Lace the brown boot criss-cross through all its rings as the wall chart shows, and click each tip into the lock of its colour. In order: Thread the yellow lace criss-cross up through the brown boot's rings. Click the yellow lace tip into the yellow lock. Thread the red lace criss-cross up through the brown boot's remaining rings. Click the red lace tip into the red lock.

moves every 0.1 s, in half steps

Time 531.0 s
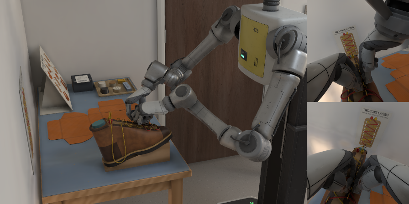C525 R478693617507593464404497472000t519544623i520558624m507547576r489543568e528677721 L479693612457587523588535531000t519456623i519442624m507452570r489454562e584684549

Rt501507497i501494497m500500497r500500497
Rt501507497m500500497r500500497 Lr500500501
Rt501508497i501493497m500500497r500501497 Lt500498499i500502499m500500502r500501503
Rt500506498i500495498m500500497 Lt499504499i499496499r500501506
Rt501506497m500501498r500501498 Lt499508500i499493500m499501508r500502507
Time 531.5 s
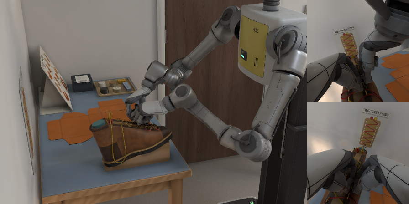C525 R478693617507593464404497472000t519544623i520558624m507547571r489544563e528677721 L479693612457587523588535531000t518458622i519440623m507452572r489456566e584684549

Rm500501498r500501499 Lt499508500i499493500m499500505r500501506
Rm500501499 Lm500499504
Rt501506498 Lm500500502
Rm500500501 Lm500500502
L504496500m500500502
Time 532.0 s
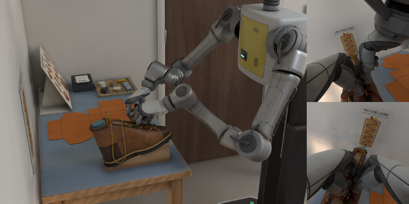C525 R478693617507593464404497472000t519544623i519558624m507548570r489545562e528677721 L479693612457587523588535531004t517464622i518434623m507453578r489456571e584684549

R502498504504502504500 L510482494502500500500m500500502
R500496508508502506500 L520468485502502498500
R498496516506502506500 L535462463506504490500
R497496524 L547464443512506482500e518468432
R495494532 L548466431513508478500e522458417
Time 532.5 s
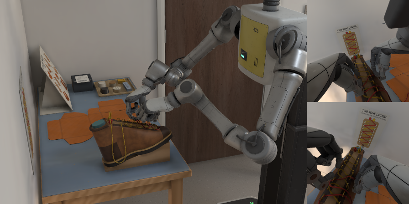C525 R477693620504595468404495473000t519544623i519558624m507548570r489545562e528676723 L486686605464589529591527531005t517464622i518434623m507453580r489456571e587681540

R493490536 L544470435513508478500e522456423
R491482546502500500500 L535478451512506482500e519462443
R489472556 L523484469508506488500
R486458568504500500500 L512490486
R482444578506500500500e482454559
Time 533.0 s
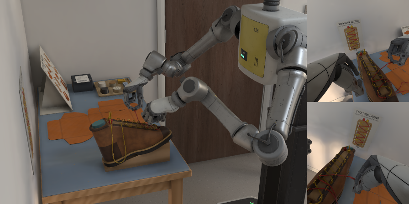C525 R473686635503595470404495473000t519545623i519558624m507548570r489545562e528672734 L494682594477590538595513527005t517464622i518434623m507453580r489456571e591673527

R480434583508500500500t501506497i501494497e478444561
R480430585508500500500t501507497i501493497m500500499e482440561
R480430585508500500500t501509496i502492496r500501499e486438560
R480430585508502500500t501510496i502491495m500501498
R478430585508502500500t501511495i502490494r500501498
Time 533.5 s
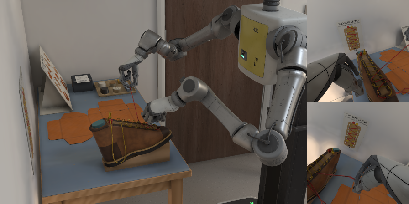C525 R468668658503597476404496474000t519545623i520558624m507548569r489546561e525657751 L494682594477590538595513527005t517464622i518434623m507453580r489456571e591673527

R478430587510500500500t501511495i501489494
R480430585510500500500t502511495i502489494
R480430585508500502500t501508496i502492496
R480430585508500502500t501507497i501493497m500500499
R480432585508500500500t501506498i500494497m500499500r500500501 L504498500
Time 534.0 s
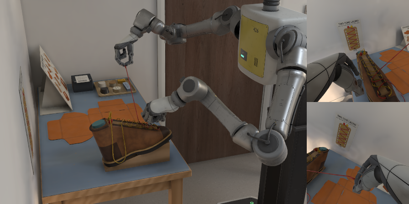C525 R462651681502599484404498474000t519545623i519558625m507549568r489547560e527640765 L494682594477590538595513527005t517464622i518434623m507453580r489456571e591673527

R480430585508502500500m500499501
R480430585508502500500m500500502r500499502
R480430583508500502500t501506497
R480430583508500502500t501507497i501493496
R480430585510502500500t501508496i502492495m500500499r500501499
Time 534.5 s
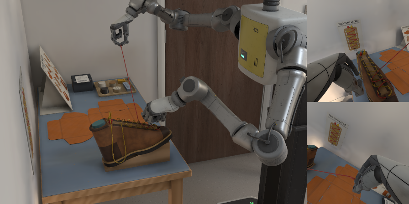C525 R456633704501600490403499474000t519545623i519558624m507548569r489546562e532623776 L494682594477590538595513527005t517464622i518434623m507453580r489456571e591673527

R482430584510502500500t501509496i502491495
R482432582508500502500t501510495i502490494
R482434580508500502500t501511495i502489494r500500499
R484440574t501511495
R486448564504502500500t501511495
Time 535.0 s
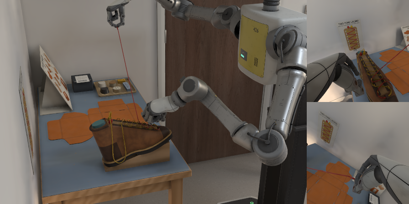C525 R450617725501600496403500475000t519545623i520558624m507548568r489547560e536610781 L494682594477590538595513527005t517464622i518434623m507453580r489456571e591673527

R489456552504502500500t501511495
R491462544
R493466540
R493466542502500502500
R493466544
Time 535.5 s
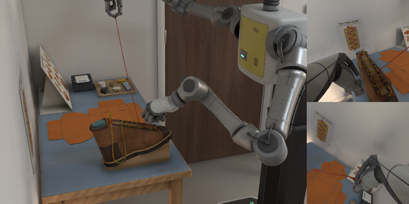C525 R447607738501600498403500475000t519545623i520558624m507548568r489547560e537604782 L494682594477590537595513527005t517464622i518434623m507453580r489456571e591673527

R493466544
R491466542
R491466540
R493470534
R497478528
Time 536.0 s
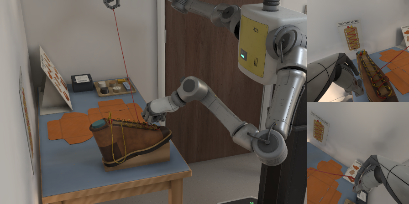C525 R445600748501600498403500475000t519545623i520558624m507548568r489547560e536600781 L494682594477590537595513527005t517464622i518434623m507453580r489456571e591673527

R500486516t502509496i501490495m500500499
Rt502506497i500493496
Rt502505498i500494497m500500501r500500501
Rt502506498
Ri501495497m500500502
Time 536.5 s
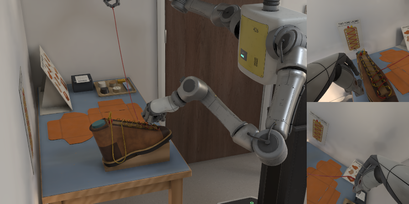C525 R444599750501600498403500475000t519545623i519558624m507548569r489547561e536599781 L494682594477590537595513527005t517464622i518434623m507453580r489456571e591673527

Rr500499501
R506498496 L502500498
R506496496 L504500498
hold
hold
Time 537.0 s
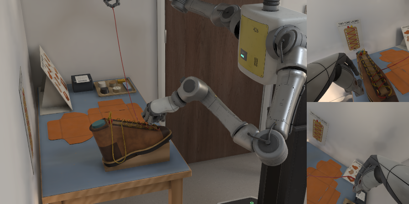C525 R444599750501600498403500475000t519545623i519558624m507548570r489546562e536599781 L494682594477590537595513527005t517464622i518434623m507453580r489456571e592673527

R504498498
hold
R506502492 L498498504
R507512478498500498500 L490498516498500504500
R511524462 L481496531494498510500
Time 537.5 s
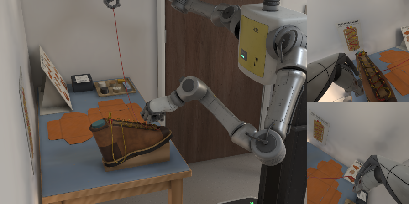C525 R445601747502600497403501475000t519545623i519558624m507548570r489546562e536599781 L492682596476590536595515527005t517464622i518434623m507453580r489456571e590674528

R515538444498500496500 L469496547490498516500
R520548427496500496500i501493497m500500501 L460496561489498520500
R522554417494500494500t502507497 L454498571489498522500e454520565
R522556413494500494500t502508497i502492496m500500499r500501499 L454496571489498522500
R522558411494500494500t502509496i502491495 L460496565491498520500
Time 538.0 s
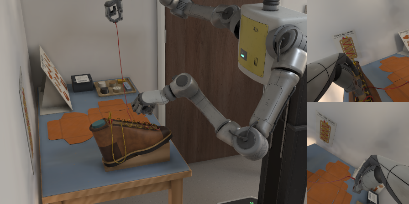C525 R449613729505600494403504475000t519545623i519558624m507548570r489546562e535607780 L481681611461588528591532527005t517464622i518434623m507453580r489456571e580679543

R522558411494500496500t502510495i502490494 L469498551492500518500
R524558409494500494500t502511495i502489494m500501499r500500499 L479498535494500514500
R524556411494500494500 L489498520496500508500
R524556411496500494500 L496498508
R522558411496498496500 L500498502500500502500
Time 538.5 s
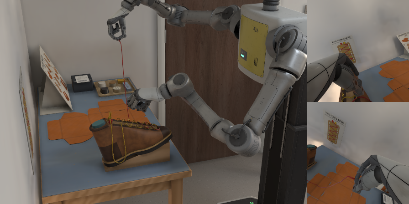C525 R455631704511599490403508475000t519545623i521558624m507549568r489546560e529617775 L475681620453585523587542525005t517464622i518434623m507453580r489456571e575681552

R522558411494498496500
R522560411494500494500
R522560413494500494500
R524560411494500494500
R524558411494500496500
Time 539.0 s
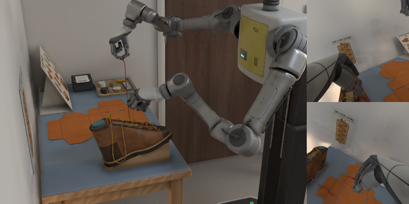C525 R460647680516598485404511475000t519545623i521558625m507549568r489546560e522630765 L475681620452585523587542525005t517464622i518434623m507453580r489456571e575681552

R522558411494500496500
R522558411494500494500
R522558413496500494500
R522558413496500496500t503508496i500491495m500500499
R522558411494500496500t503507497i499492496
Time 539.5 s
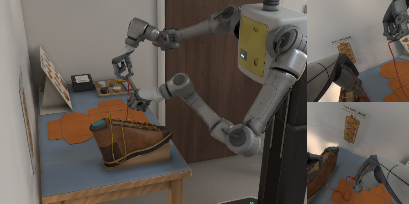C525 R464663657520596481405515474000t519545623i521558624m507549568r489546560e516643750 L475681620452585523587542525005t517464622i518434623m507453580r489456571e575681552

R522558411494500496500t503506497i499493496
R522560411494500496500t503506498i500494497m500499501r500500501
R522560413496500496500t503507497i501493496
R522556417496502496500t503508497i502492496
R520550423494502496500t503509496i502491495r500500499
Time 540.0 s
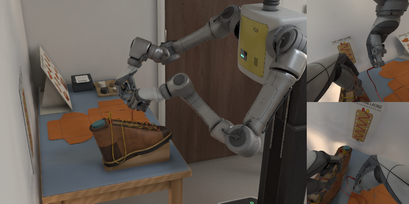C525 R469679634525594476405518474000t519545623i520558624m507548568r489546561e514655733 L475681620452585523587542525005t517464622i518434623m507453580r489456571e575681552

R516540438t503510496i502490495
R513528458498500498500t503511495i501489494m500501499
R509516474t503510496i501490495
R506506488498500500500t503507497i501493497
Rt503506497i501495497m500500501r500500501
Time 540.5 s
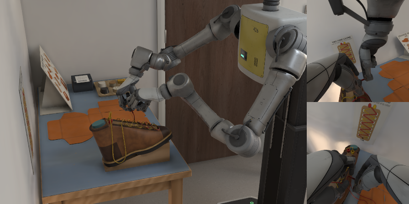C525 R472684626526593475406520474000t519545623i519558625m507549567r489546560e515660725 L475681620452585523587542525005t517464622i518434623m507453580r489456571e575681552

Rt503506497m500499502
Rt503506497r500500502
Rt503505498
Rt503505498m500500501r500499501
R500500502t503505498
Rt503505498
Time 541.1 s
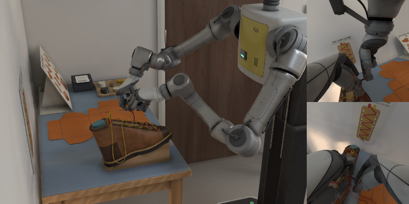C525 R471684626526593475406519474000t519545623i519558624m507548570r489546562e515660725 L475681620452585523587542525005t517464622i518434623m507453580r489456571e575681552

Rt503505498
Rt503505498
Rt503505498
Rt503505498
Rt503505498 L498506500
Rt503505498 L494514502500502500500
Rt503505498 L492518502502504500500e498498494
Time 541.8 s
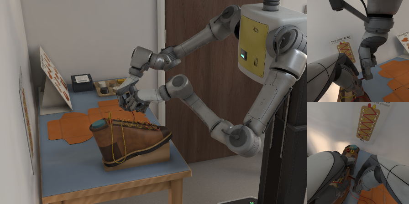C525 R471685626526593475406519474000t519545623i519558624m507548570r489545562e515660725 L474683620453585524587542524005t517464622i518434623m507453580r489456571e576681553

Rt503505498 L492518502502504500500e498496494
Rt503505498 L496512502
Rt503505498
Rt503505498 L502498500
Rt503505498
Rt503505498
Rt503505498
Rt503505498 Lt500497500i500502500
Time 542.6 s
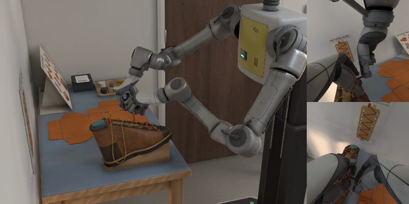C525 R471685626526593475406519474000t519545623i519558624m507548570r489545562e515660725 L472685621453585525588542523005t517464622i518434623m507453580r489456571e575681552

Rt503505498 Lt501495500i501504500
Rt503505498i501494497 Li501504500
Rt503505498 Lt501495500i501505500
Rt503505498 Lt501495500i500505500
Rt503505498 Lt501495500i500505500
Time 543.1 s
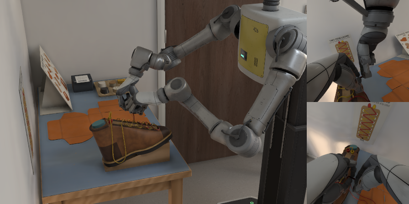C525 R471685626526593475406519474000t519545623i519558624m507548570r489545562e515660725 L472685621453585525588542523000t518457622i519440624m507453580r489456571e575681552

Rt503505498 Li500505500
Rt503505498 Lt500498499i500502499
Rt503505498 Lt500495498i501504497m500500497r500500498
Rt503505498 Lr500500497
Rt503505498 Lt501493498i501505498m500500496r500500497
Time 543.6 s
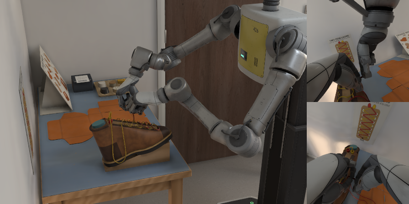C525 R471685626526593475406519474000t519545623i519558624m507548570r489545562e515660725 L472685621453585525588542523000t519456623i519442624m507453578r489456569e575681552

Rt503505498 Lt501493497i501506497m500500497r500500497
Rt503505498 Lt501494498i501505498m500500497r500500497
Rt503505498 L502498502m500500497r500500497
Rt503505498 Lm500500497r500499497
Rt503505498 Lm500500497
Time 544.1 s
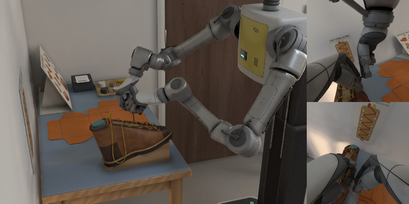C525 R471685626526593475405519474000t519545623i519558624m507548570r489545562e515660725 L472685621453585525588542523000t519456623i520442624m507453573r489456564e575681552

Rt503506498 Lm500499497r500499498
Rt502507497i501493497 Lt501494497i501506497r500499498
Rt502506497i501494497 Lt501492497i501507497m500499498
Rt501502499i501497499 Lt501491496i501508496r500499498
Rt500499500i500501500 Lt501490495i501509495m500500498
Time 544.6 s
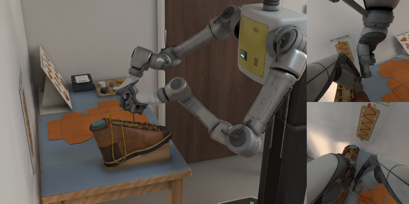C525 R471685626526593475405519474000t519544623i519558624m507548570r489545562e515660725 L472685621453585525588542523000t519456623i519442624m507451569r489454561e575681552

Lt501491496i501508496
Rt500499500 Lt501494497i501505498
Rt500499500i500502500 Lm500500501
Rt500497500i500503500 Lr500500501
Rt499494499i499506499m500500502r500499504 Lt501494498m500500502
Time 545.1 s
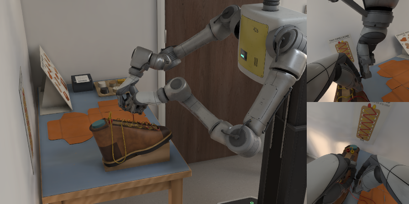C525 R471685626526593475406519474000t518542623i519561624m507548570r489545562e515660725 L472685621453585525588542523000t519456623i519442624m507452569r489454561e575681552

Rt499493499i499506499m499500506r500499506 Lr500500502
Ri499503500m499499508r500499506
Rm500498505r500499505
Rm500499504
R502496500
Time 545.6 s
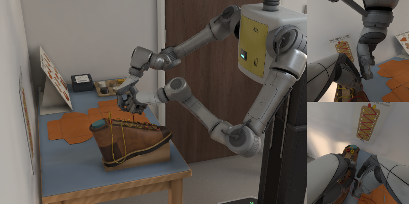C525 R471685626526593475406519474004t517536622i518566624m507546578r489543571e515660725 L472685621453585525588542523000t519456623i519442624m507452570r489454563e575681552

R500486502 L504498490500498496500
R498474502500500502500m500501501 L509500478500496490500
R504476482496500510500m500501501 L515500460500494484500
R515488454490500518500 L520500439497494480500e501480460
R524500431489500522500 L526500419498496484500e517478444
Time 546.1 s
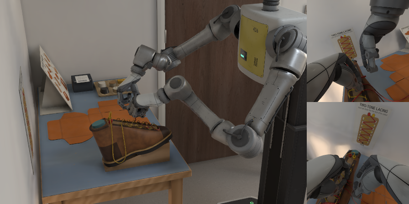C525 R472681621518594471404510473004t517536622i518566624m507547580r489543571e514661723 L476686611462590523591532527000t519456623i519442624m507452570r489454563e576679547

R528504423487500526500 L530502405500496492500e538482433
R524516431489498522500 L531508399500498500500e558486428
R519530449492498514500 L531514401498500504500
R511534470496500506500 L530524405496500508500
R506528486 L530532409496500512500t501493497
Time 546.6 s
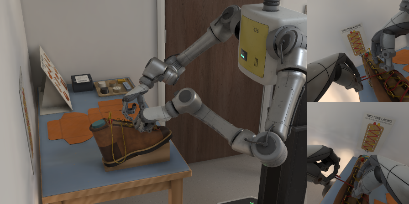C525 R475687606506593465404495472004t517536622i518566624m507547580r489543571e519669714 L483690585460589521590534527000t519456623i519442624m507452570r489454563e592676530

R502516496498500502500 L526534421496500514500t501492496i501506497m500500499r500500499
L518528441496500514500t501491496i501507497r500500498e564506482
R502500502 L500512498496500510500t501490496i502509496e514512510
L481492555498500506500t501489495i502510495m500500499e465520537
L472482581t501490496e443522550
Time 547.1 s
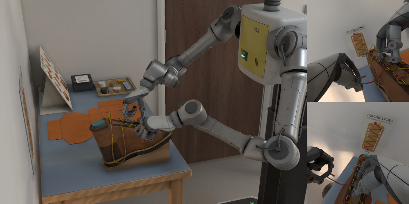C525 R476688606505593464404495472004t517536622i518566624m507547580r489543571e520670713 L483693582452586519587542526000t519455623i520442624m507452568r489454561e602679529

L476482573t501493497i501507497e445516545
L485488552t501494497i501506497e461510533
L491492538i500505497m500500501e471506525
L495498528t501494497r500500501
L495498522
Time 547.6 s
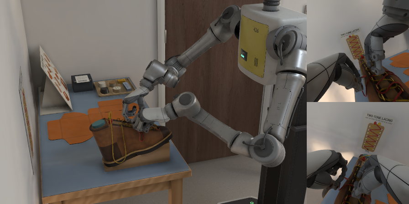C525 R476688606505593464404495472004t517536622i518566624m507547580r489543571e520670713 L479691594452586519587542526000t519456623i519442624m507452569r489454561e593682537

L496500516
hold
hold
hold
L502498502502496500500m500500501r500501501
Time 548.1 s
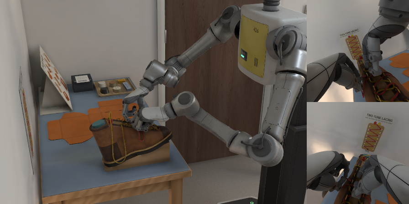C525 R475688606505593464404495472004t517536622i518566624m507547580r489543571e520670713 L479692595452586519587542526000t519456623i519442624m507452569r489454562e592682539

L502498504504492502500
R502504500 L500498508
R502508498500500498500 L498496514
R502510496 L496496516500498500500
R502508496 L496498516
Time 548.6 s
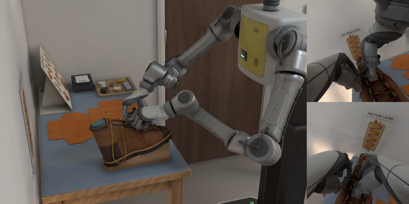C525 R475690605506593464404496472004t517536622i518566624m507547580r489543571e520671713 L478691598451585519585542531000t519456623i519442624m507452570r489455563e591684543

R504508498500502498500 L498498514
R504508500 L498498512
R502506500 L500498508
hold
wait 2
Rt500503500i500498501
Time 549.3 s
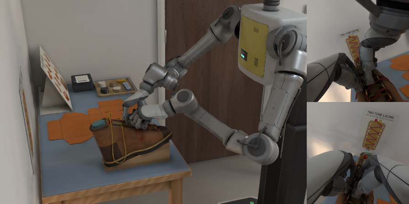C525 R476691605506593464404496473003t517536622i519564623m507547580r489543571e521672712 L477691600451585519585542531000t519456623i519442624m507452570r489455563e589685545

Rt501505500i500497501
Ri500497501
Rt501505500i500496501
Rt501505500i501496501 L502498502
Rt501505500i501496500
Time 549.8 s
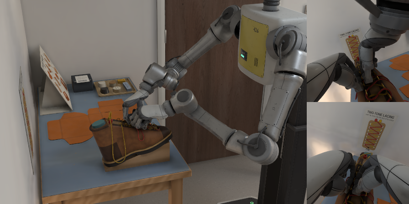C525 R476692605506593464404496473000t518543622i520558623m507547580r489543571e521672712 L477691600451585519585542531000t519456623i519442624m507452570r489455563e589685545

Rt501505500i500499500
Rt500504499i500497499
Rt501508497i501493497m500500497r500501497
Rt501511495i502489495r500500497
Rt501511495m500500496r500500497
